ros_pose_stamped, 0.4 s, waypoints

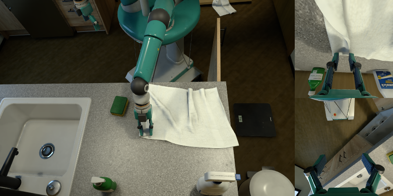R 435 59 1077, 0 0 -100, 0 100 0, 96. L 584 626 903, 33 35 -88, -74 68 0, 29. Camera 701 983 1821, -22 -46 -86, -75 64 -15
right_pose: {position: {x: 0.4354, y: 0.0591, z: 1.0774}, orientation: {x: 0.000, y: -1.000, z: 0.000, w: 0.001}}
right_gripper: {position: 0.0960}
left_pose: {position: {x: 0.5843, y: 0.6256, z: 0.9032}, orientation: {x: -0.391, y: 0.887, z: 0.098, w: 0.227}}
left_gripper: {position: 0.0293}

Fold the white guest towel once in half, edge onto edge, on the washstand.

right_pose: {position: {x: 0.4351, y: 0.0591, z: 1.0776}, orientation: {x: 0.000, y: -1.000, z: 0.000, w: 0.000}}
left_pose: {position: {x: 0.5798, y: 0.6303, z: 0.8932}, orientation: {x: -0.403, y: 0.883, z: 0.099, w: 0.222}}
